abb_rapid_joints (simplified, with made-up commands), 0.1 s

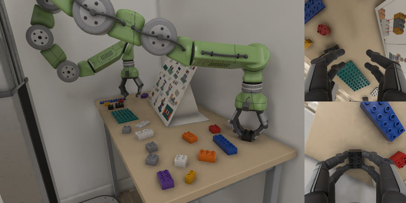R joints 15 45 10 26 151 96 10, 634 -346 22, 0 1 -100, -57 82 1, 26, tips 18 -21 146, 18 21 146, -18 21 146, -18 -21 146. L joints 3 -24 40 97 120 147 -97, 390 215 75, 0 1 -100, 83 -56 0, 50, tips 18 33 147, 18 -33 147, -18 -33 147, -18 33 147. Torso joints 721. Base. Camera 113 -812 363, 34 89 -31, 92 -38 -8
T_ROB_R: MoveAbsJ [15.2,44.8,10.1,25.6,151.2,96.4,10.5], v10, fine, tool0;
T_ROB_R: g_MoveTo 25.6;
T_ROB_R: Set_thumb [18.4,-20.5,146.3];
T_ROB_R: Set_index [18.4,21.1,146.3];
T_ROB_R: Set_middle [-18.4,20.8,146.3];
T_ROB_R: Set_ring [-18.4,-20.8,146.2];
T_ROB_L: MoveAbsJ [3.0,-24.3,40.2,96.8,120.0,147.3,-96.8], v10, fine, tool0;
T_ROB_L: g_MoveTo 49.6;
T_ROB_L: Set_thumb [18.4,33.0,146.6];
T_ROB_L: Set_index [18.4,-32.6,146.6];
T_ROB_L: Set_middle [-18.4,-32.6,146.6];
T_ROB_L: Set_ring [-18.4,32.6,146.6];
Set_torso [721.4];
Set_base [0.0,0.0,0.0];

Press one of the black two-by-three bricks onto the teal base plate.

T_ROB_R: MoveAbsJ [14.9,40.6,15.3,28.2,148.6,101.1,9.3], v300, fine, tool0;
T_ROB_R: g_MoveTo 9.8;
T_ROB_R: Set_thumb [18.4,12.7,126.7];
T_ROB_R: Set_index [18.4,-24.9,115.8];
T_ROB_R: Set_middle [-18.4,-25.2,115.7];
T_ROB_R: Set_ring [-18.4,25.4,115.6];
T_ROB_L: MoveAbsJ [3.7,-24.6,39.0,98.7,119.0,148.5,-89.1], v80, fine, tool0;
T_ROB_L: g_MoveTo 50.1;
T_ROB_L: Set_thumb [18.4,33.3,146.5];
T_ROB_L: Set_index [18.4,-33.0,146.7];
T_ROB_L: Set_middle [-18.4,-33.0,146.7];
T_ROB_L: Set_ring [-18.4,33.0,146.7];
Set_base [0.1,0.0,0.0];
